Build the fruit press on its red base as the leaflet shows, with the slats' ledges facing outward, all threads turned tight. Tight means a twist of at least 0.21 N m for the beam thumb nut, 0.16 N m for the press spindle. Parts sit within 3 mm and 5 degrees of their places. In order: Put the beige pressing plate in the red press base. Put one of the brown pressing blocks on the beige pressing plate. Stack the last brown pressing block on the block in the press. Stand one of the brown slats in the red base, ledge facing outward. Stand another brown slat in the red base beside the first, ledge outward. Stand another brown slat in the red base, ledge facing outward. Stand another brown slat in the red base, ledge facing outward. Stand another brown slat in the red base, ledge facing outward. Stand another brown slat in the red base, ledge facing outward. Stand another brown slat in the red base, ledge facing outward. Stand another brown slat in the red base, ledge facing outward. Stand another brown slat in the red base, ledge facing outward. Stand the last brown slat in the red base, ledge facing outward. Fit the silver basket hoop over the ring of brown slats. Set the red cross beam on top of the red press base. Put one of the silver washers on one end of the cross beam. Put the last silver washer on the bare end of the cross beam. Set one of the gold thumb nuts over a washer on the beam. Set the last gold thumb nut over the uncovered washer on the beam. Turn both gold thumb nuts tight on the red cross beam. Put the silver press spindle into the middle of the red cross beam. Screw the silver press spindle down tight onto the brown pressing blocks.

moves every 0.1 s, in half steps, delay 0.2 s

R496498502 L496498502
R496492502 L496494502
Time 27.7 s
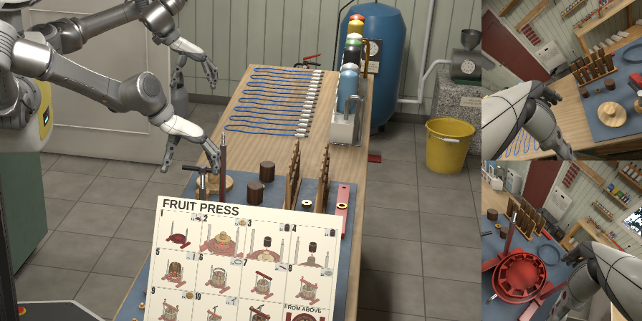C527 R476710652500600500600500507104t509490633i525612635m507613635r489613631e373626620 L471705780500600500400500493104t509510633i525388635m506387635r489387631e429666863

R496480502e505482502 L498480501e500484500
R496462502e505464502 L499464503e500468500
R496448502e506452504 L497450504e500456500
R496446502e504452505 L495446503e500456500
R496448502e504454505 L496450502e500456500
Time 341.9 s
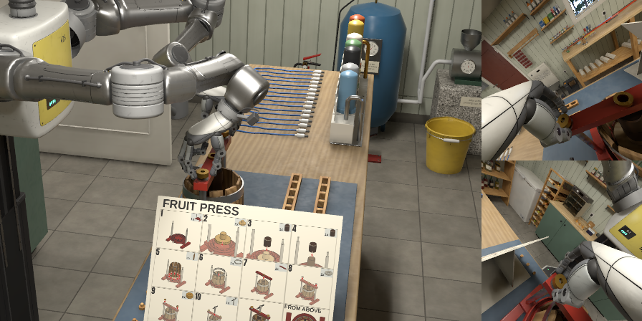C527 R485708642500600500401500484031t515527635i525574636m506575636r489543571e453636589 L495708702513599499401513501030t515472635i526426636m507426635r489457571e480647789

Rt501506500i500494500m500494500 Lt501495500i500505500m500505500
R496498501 Li500505500m500505500
R496498501t501507498i500496499m500497499 Lt501493498i499503499m500503499
Rt501516495i499492497m500494497r500500497 Lt502481494i498508497m500508496r500499497
Rt502519493i499491496m500493496 Lt503473490i498512496m500511494r500500497
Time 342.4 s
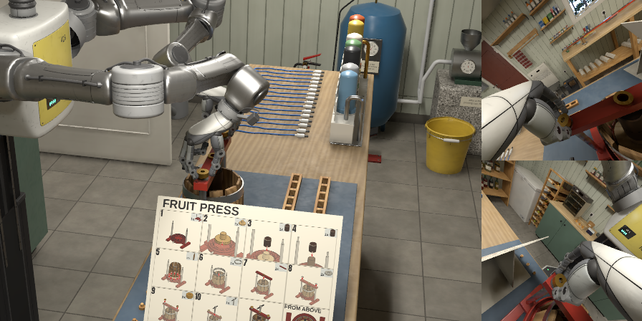C527 R485708642500600500401500484023t515531635i526570636m506570636r489543571e453636589 L495708702513599500401513502024t515469635i526429636m507429636r489457571e480647789

R498498500500508500500t501517495i499492497m500494497r500500497 L498498500502506500500t502475491m500511495r500500497
R496498501500528498500t501518494i498490497m500493497r500500497 L498500500504528499500t502473490i498513496m500512495r500500497
R496498499500556498500t502524492i498487496m499490496r500500497e485498476 L498500500506554499500t502473490r500500497e474476554
R496498499502586500500t503527489i497485495m499489495r500500497 L498500500510586500500t502474490r500500497
R496498499502608500500t503527490r500501497e458492439 L498500500514608499500t502475491m499511496r500499497
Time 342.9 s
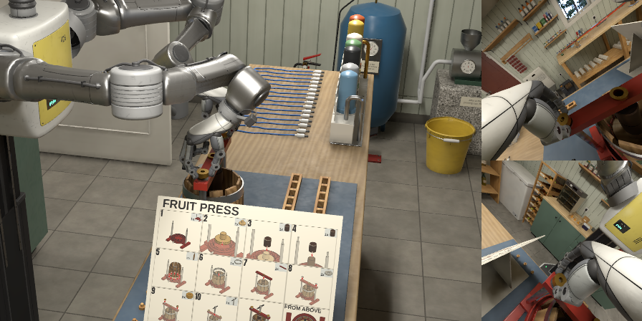C527 R485708642500600499400500505021t516533634i526570635m507569634r489543566e451636587 L495709702513599500403513521021t516467634i526430635m507430634r489456566e477645794

R496498499502616500500t503527490m500490496r500501497 L498500500516618499500t502476491i498511497r500499497
R496496499502614500500t503528490r500501497e440482430 L498500500514614499500t502477492i498510497m500510496r500499497
R496496499502602500500t502527490i498486496m500491497 L498500500511602502500t501477492
R496496499502592500500t502525491i498487496m500492497r500501498e443474448 L498500500511592502500t501478492m501509496r500499498e497390462
R496496499502576498500t502523492i498488496 L498498500508576500500t501478492
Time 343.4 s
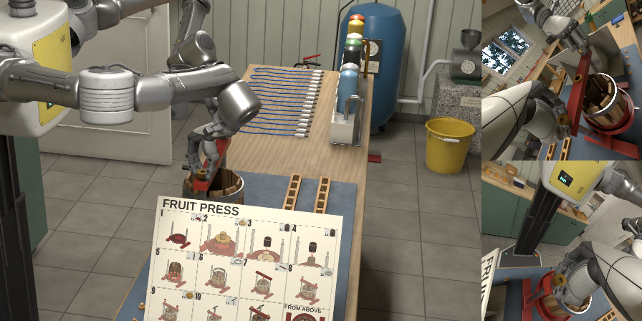C527 R485708642500600499448501586020t516532634i525569635m506568634r489545562e437632570 L495709702513599501464504593020t516467634i525431635m506430634r489455562e467629808

R496496499504552497500t501522493i498489497m500493498r500502499 L498498498506552501500t501477492m500509497r500498499
R496496501502534498500t501520494m500494498 L500498500504532499500t501475491
R496496501502528500500t501519494i499490497 L502498502506526499500t501474490m500509497e506430427
R496498503500526500500t501518495m500494498e489482496 L500498502506526499500t501474491e511478461
R496498503500526500500t501516495i499491498m500495498 L498498498506526499500t501476491i498511497
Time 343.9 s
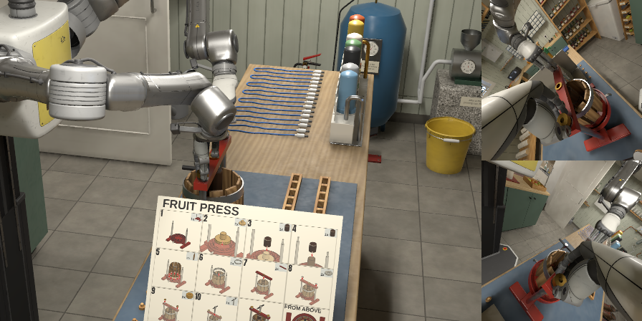C527 R484708642500600500493500600021t516532634i526569635m506569635r489547560e428627563 L496709702513599499510500600020t516467634i526430635m506431634r489453560e467604792

R496498503500526498500t500515496i498492498m500495498 L498498500506528499500t501476491
R496498503500526498500t500515496m500496498 L498498500506528499500t501476491
R496498501500526498500t500514496i499493498m500497499 L498498498506528499500t500477492i499510497m500508497
R496498499500532500500t500513496e493466507 L500498498508534498500t500478492i499509497
R498498500500542500500t500513496i499493498 L498498500508542500500t500478492
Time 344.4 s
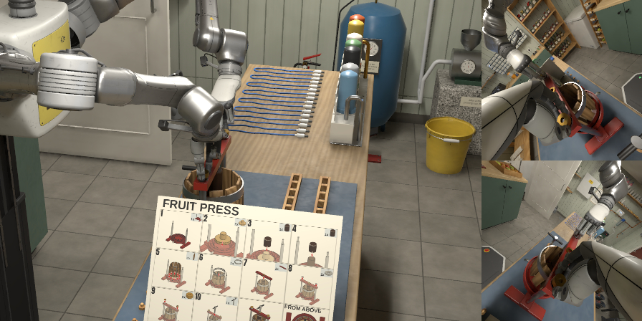C527 R484708642500600500518500598021t515532634i526569636m506569635r489547560e425621562 L496709702514599499534496594020t516467634i526431635m506431634r489453560e470612794

R498498500498548498500t500514496e493450516 L498498500508546500500t500478492i498508498m500507498
R496498501500548498500t500515495i498492497m500495498e490486500 L498498500508548500500t500477492i498509498m500508498
R494498503502548500500t501518495i498490497m500494498e482544469 L498498498508550498500t500478492i498508498m500507498
R494500501500560500500t501519495e478592451 L500498498510562498500t500479493
R494498501500578500500t501522493i498489497m500493497 L498498498514578497500t500478493e534522434
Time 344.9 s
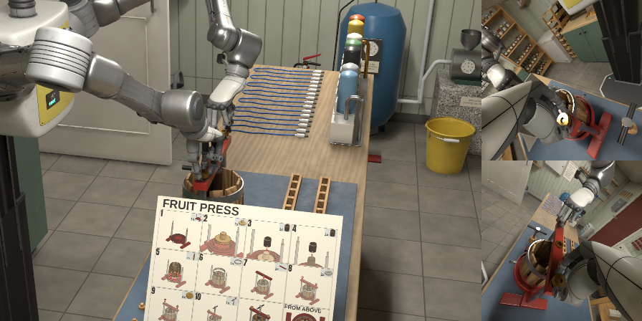C527 R484708642500600499555501583021t515532634i526569635m506569635r489547560e421616561 L496709702513599499568492572020t516467634i526431635m506431634r489453560e475621791

R496498501502594498500t501521493 L498498498514592497500t500478492
R496498503502606498500t500518494m500493497 L498500498516604499500t500478492e535514406
R497498505500616498500t500516495i499489497m500494498 L498500498518612497500t500478492
R499498504500620498500t500515495i499490497m500495498e587528560 L498498498518618497500t500478492e524506402
R499498504498604498500t500515495 L498498498516604497500t500477492
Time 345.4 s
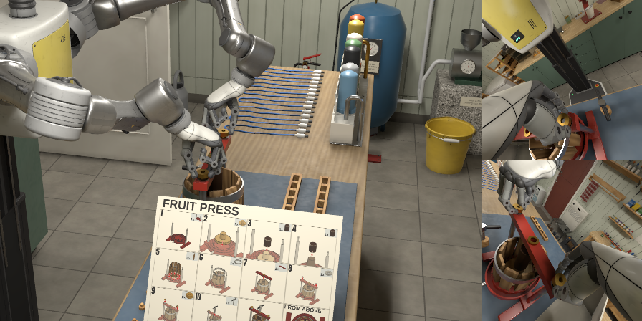C527 R484708642499600501599501512021t516533634i526570636m506569635r489547560e425635558 L496709702513599499599487495021t516468634i526431634m506432634r489453560e483625772

R497496505496562499500t500515495i498491497 L498498498511562496500t500477492i498509498
Rt500517495 Lt500477492
R496496503498504500500t500520494i498489497m500494498 Lt499478492
Rt501522493i498488496m500492497 Lt499479492
Rt501522493i498487496 L498498500t499480493m501506499
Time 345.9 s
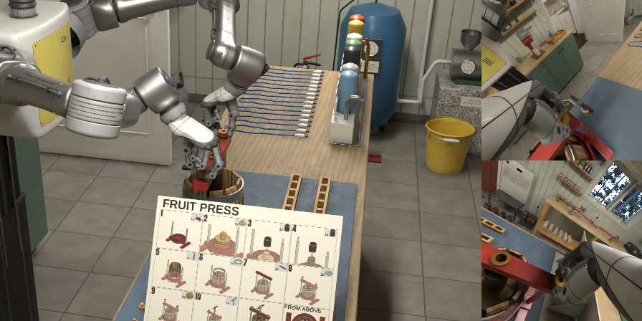C527 R484708642501600500593500464021t516533634i526570635m506570635r489547560e436637567 L496709702513599500585489448020t516467634i526430635m506431634r489453560e485625762

Rt500514496i499491498m500494498 L498498500500500498500t499486496i499506498m500504499
Rt500503499i500498499m500499499 Lt500497500i500501500m500501500
Rt500499500i500501500m500501500 Lt500501500i500499500m499500500
Rt500499500 Lm500499500
Rt500499500i499501500m500501500 Li499499500
Rt500499500m500501500 Lt500501500m500499500
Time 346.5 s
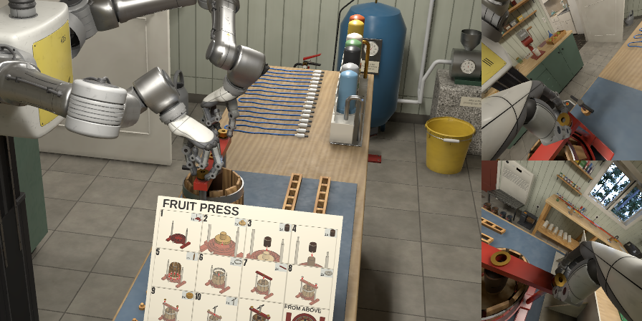C527 R484708642501600500593500464024t515531634i526572636m506571635r489547560e436637567 L496708702513599500585489448023t515469635i526429635m506430634r489453560e485625762

Rt500497500i500503500m500503500 Lt500503500i500498500m500497500
Ri500502500 Li500498500m500497500
Lm500497500
Rr500498505 Lm500499500r500501501
R498500500500492500500t500499500r500497507 L498498502500494500500t500501500r500502505
R498500500500472500500r500497507 L496498503496474501500i500501500m501501501r500503507
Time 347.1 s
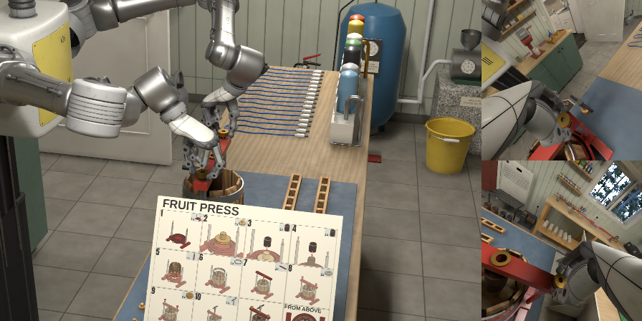C527 R484708642500600500593500464030t515528634i526574636m506574635r489547560e436637568 L496708702513599500585488448030t515472634i526426635m506426634r489453560e485625762

R498500500500446500500r500499506 L496500503492450500500m501500501r500503507e497502527
R496498501500414500500e432486446 L498500502489424498500r500501506
R496498499500392500500r500500503 L498498502488408500500
R496498499500384500500 L496498503486400501500e482498573
R498498500502390500500 L497496505486402501500r500500501
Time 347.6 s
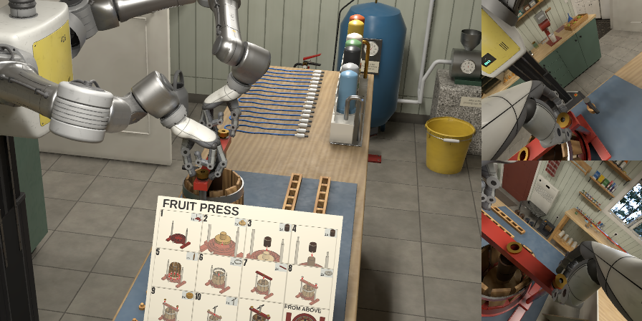C527 R484709642500600499599501511031t515527634i526574636m506574635r489544570e424635558 L496709702514599500598486488030t515472634i526426635m507426635r489457569e483625772

R500494502504412499500 L499496504488422500500e477490561
R500494502504432499500 L499498504488440500500i500499500
R500496500502442502500e523414542 L498498502490448500500
R502498498500446500500e529434543 L496500503492450500500
R502496500498444498500e526498519 L496498503492448500500
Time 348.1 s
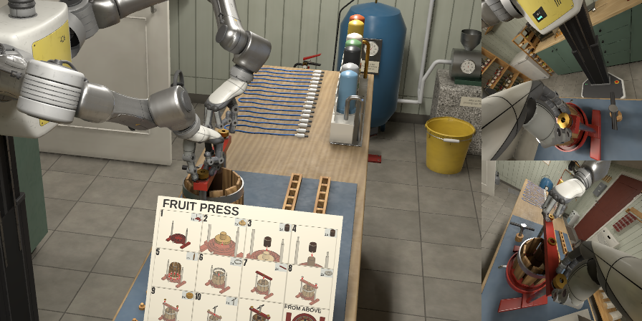C527 R484709642500600500560500580031t515527634i526574636m506574635r489543571e420619560 L496709702513599500581489558030t515473634i526426635m507426635r489456571e477622787

R496498503498438500500e524556495 L496498501492444500500
R494498501500434502500 L496498499492442500500
R496498501500438502500 L496498499491446498500e478460512
R496498503500450502500 L496498501494458499500
R496498503500462502500 L496498503494468499500
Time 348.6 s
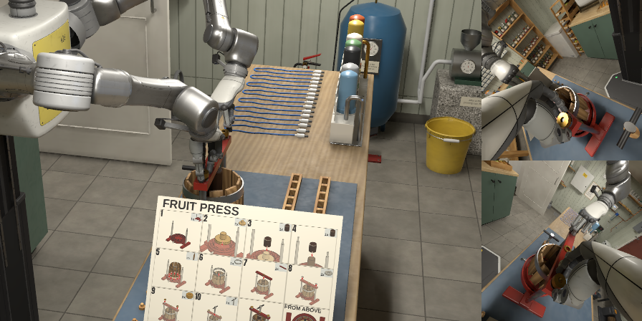C527 R485708642501600500510500600031t515527634i526574636m506574635r489543571e426626561 L496709702513599501543494590031t515473634i526425635m507426635r489456571e471614794

R496498501500470502500 L496500503496472499500
R496500501498470500500 L498498500496474499500e493454473
R496500501498470500500 L496498499496474499500e493448463
R498500500500470500500 L496498499496474499500e496490499
R498498500500472500500 L492500500496474501500
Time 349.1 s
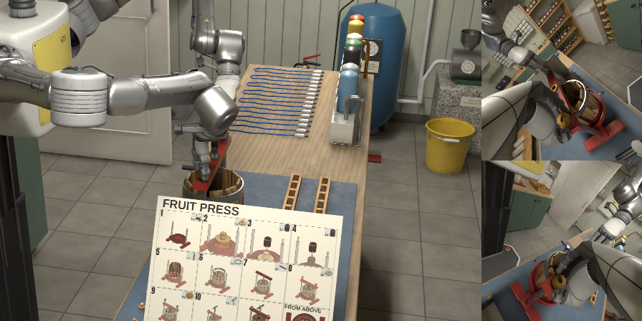C527 R484708642500600500476500597031t515527634i526574636m506574635r489543571e431631564 L496709702513599500515498599031t515473634i526425635m507426635r489456571e467602790

R498498502498462500500 L492502502496466501500
R499498504498442500500e545516540 L497502505492448500500
R499500504498424500500 L499500504489432498500
R500498502498410500500e562520565 L499498504487416498500
R498500500498396500500e564516575 L498498498485404499500
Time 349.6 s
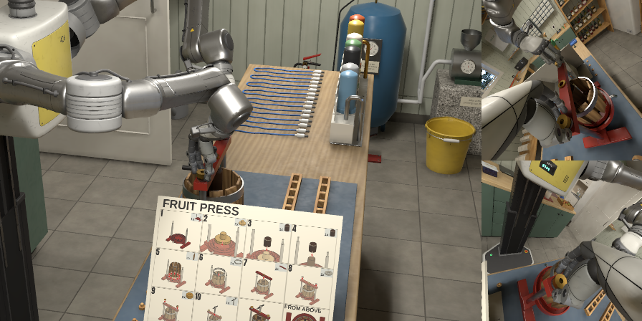C527 R484708642501600500440500580031t515527634i526574636m506574635r489543571e440635571 L495709702513599501480502598031t515473634i526425635m507426635r489456571e467625806

R498500500498386500500e561500584 L497498496483396497500
R498498500498382500500 L497498494485394497500
R496498501498406500500e536498558 L497498496489416498500
R498498500498452500500 L497498496496458499500
hold
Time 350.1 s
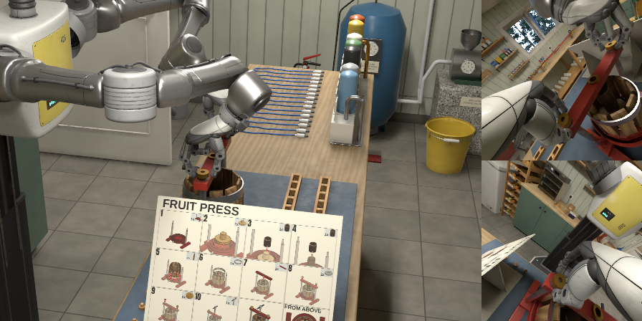C527 R485708643500600501400500496031t515527634i526574636m506574635r489543571e452637588 L496709702513599499412512546031t515473634i526425635m507426635r489456571e474643800

L496500499502498500500
R496498499 L496498499
hold
hold
Rt500501500i500497500m500499500 Lt500498500i500502500m500501500
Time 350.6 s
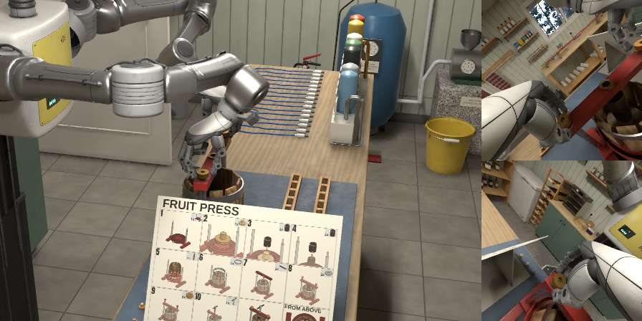C527 R485708642500600500401500484031t515527634i526574636m506574635r489543571e453636589 L495709702513599499407513536031t515473634i526425635m507426635r489456571e475644799

Rt501504500i500494500m500495500 Lt501495500i500505500m500505500
Lt501495500
Rt501504500i500498499m500495500 Lt501495500i500505500m500505500
Rt500505499i499495499m500498499 Lt500499500i500501500m500501500
Rt502518495i498489497m500492497r500500497 Lt501485495i498508497m500507497r500500499
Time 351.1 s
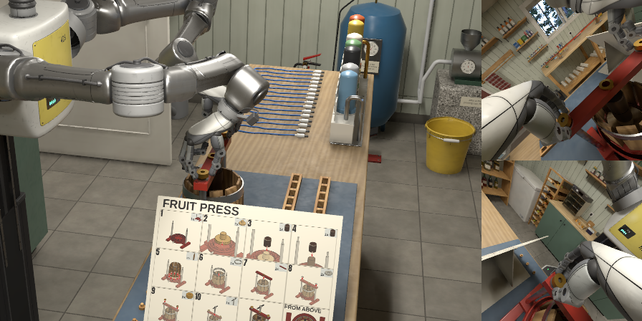C527 R485708642500600500401500485024t515530634i526571636m506571636r489543571e453636589 L495709702513599500407513536024t515469635i526429636m507430636r489456571e475644799

Rt503530489i497483495m500487494 Lt503470488i497515494m499514493r500500497
Rt503530488i498483494m500486494r500500497 Lt505460481i497521492m499519491
Rt503529489i498483494m499486494r500500497 L498498498500504500500t505461482r500500497
R496498499500510500500t502527490r500500497 L498498498504522499500t504462482r500500497
R495500497500520500500t502525491i497485495m499487495r500500497 L498498498506546499500t504462482r500500497e477476531
R495500497500524498500t502523492i497487496m500489496r500501497 L498498498510574500500t504462482r500500497
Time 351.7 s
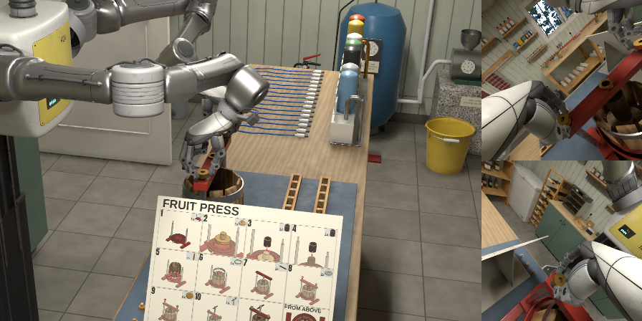C527 R485708642500600500401500485020t516533634i527569635m507570635r489543567e453636589 L495709702513599500408512538019t516467634i526431635m506432634r489456567e474643800

R497500496500524498500t501520494i497488497m500491497r500501497 L498498498512596500500t504462482r500499497
R497500496500528500500t501518494i498489497m500492497r500501497 L496498499514606499500t504462482r500499497
R497500496500534500500t501515495i498490497m500493497r500501497 L496498499513604502500t504462482r500499497e487400486
R497500496502528500500t501514496i499492498m500494498 L497498496508580500500t504463483r500499498
R497498496502520500500t501513497r500501499 L497496496504550501500t504462482
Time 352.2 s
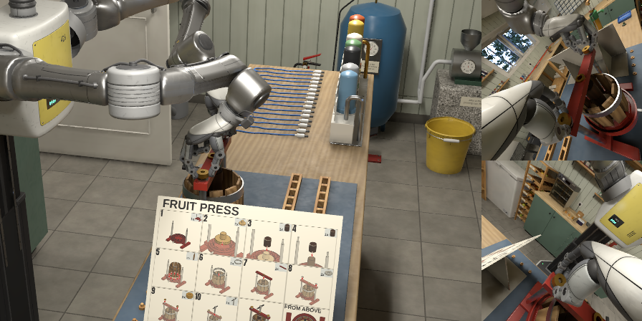C527 R485708642500600499400500509021t516532634i526569636m506570635r489545562e451636585 L496709702514599501461505592019t516466634i527430635m506432634r489455563e467627807

R497498496500514500500t501518495i498490497m500492497r500502499 L496498499506534501500t504461482r500498499
R497500496500514500500t501520494i498489497m500491497 L493498497506530501500t504461482
R495500497500514500500t501518495i498490497 L498498498506528499500t504461482
R495500497500514498500t501517495m500492497 L500498500507528497500t504461481e508444435
R497500496502512498500t501516495 L498498498507528497500t504461482
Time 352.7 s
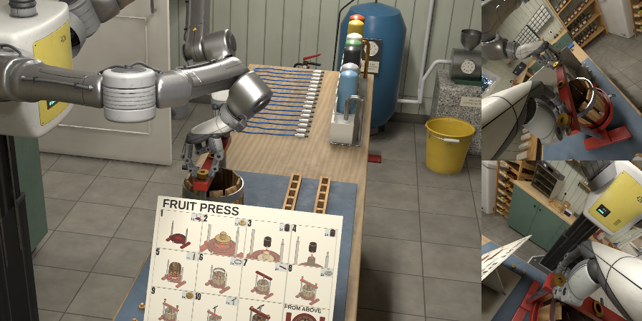C527 R485708642500600500403500526021t516532634i526569636m507570635r489547560e449636583 L496709702513599498503501600019t516467634i527431635m506433634r489453560e467606794

R498500498500520500500t501516495i498492497m500493497 L496498499510542498500t504462482
R498500498500534500500t501515496i499493498m500494498e489496484 L498498500512564500500t504461482m499516493
R498500498500544500500t501515496 L496498501513576502500t504461482
R497498496502548500500t501518494i498491497m500493497 L496496499511572502500t504462482i496521493e534554475
R497500496502548500500t501518494m499492497 L498498498510564500500t504461482
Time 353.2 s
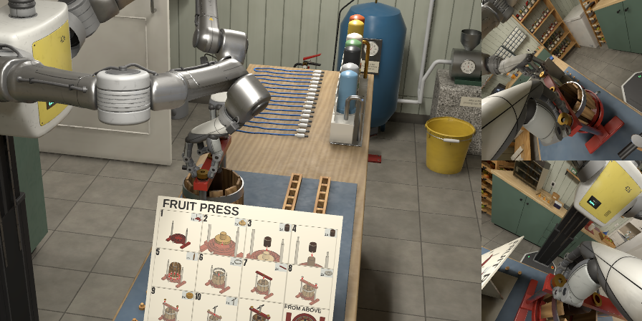C527 R485708642500600499411501546021t515531634i526568636m507570635r489547560e446635578 L496709702514599499543495590019t516467634i527431635m506433634r489453560e472617794

R495500497500548500500t501517495 L498498498512560498500t504461482m501515493
R495498497500550500500t501520494i498488497m499490497e474492472 L496498499512560498500t504461481m501514493
R496498499502550500500t502523492i498487496m500489495 L498498500512560498500t503461482i496520493e526516446
R496498499502550498500t502524492m500489496 L498498500510560498500t503462482m500513494
R496498499500548498500t501522493 L498498500510560498500t503462482e521508443
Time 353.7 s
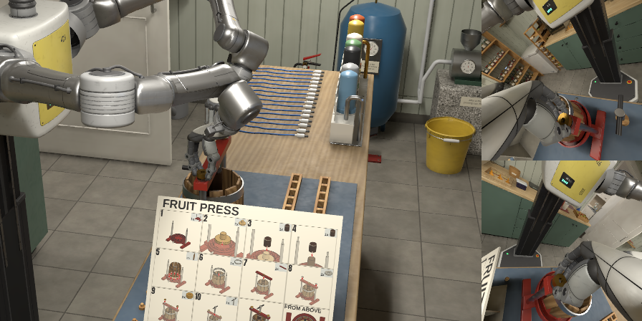C527 R485708642500600500439500580021t516532634i526569636m506570635r489547560e438633570 L496709702513599499585490552019t516467634i526431635m506434634r489453560e479623784

R496498499500548500500t501521493i498488496m500490496 L498498500510560498500t503462482
R496498499500550500500t501520494i498489497e471482479 L498498500511560496500t503461482
R496498499500550500500t501519494i498490497m500491497 L496500501509560496500t503462482i497522491
R496498499500550498500t501517495m500492497 L496500503510560498500t503462482i497523491
R496498499502540498500t500516495i498490497e480478490 L496500503508550498500t503462482e510504455
